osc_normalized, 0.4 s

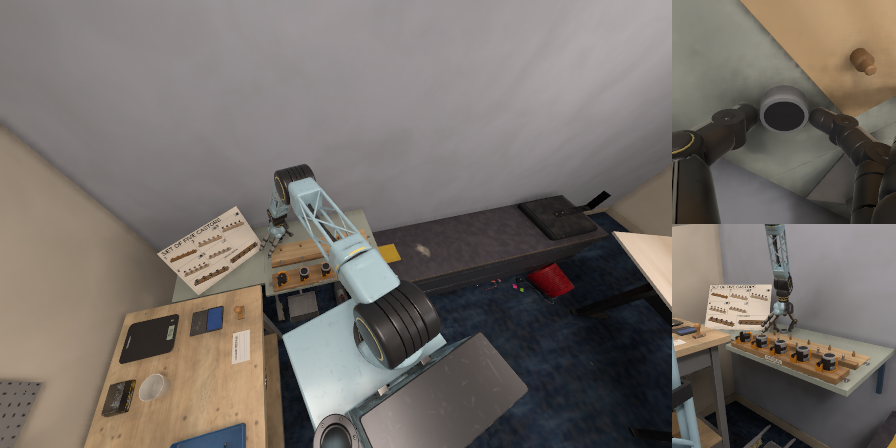R 863 118 886, 18 10 -98, -50 87 0, 48, tips 0 -37 176, 30 119 162, 0 35 178, -30 125 157. Base. Camera 7 169 2049, 54 -28 -79, -47 -89 0

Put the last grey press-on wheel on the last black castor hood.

[0.001, 0.001, 0.077, 0.000, 0.000, 0.000, 0.60, 0.000, 0.030, -0.008, 0.000, -0.021, 0.022, 0.000, -0.058, -0.014, 0.000, -0.032, 0.025, 0.000, 0.000, 0.000]
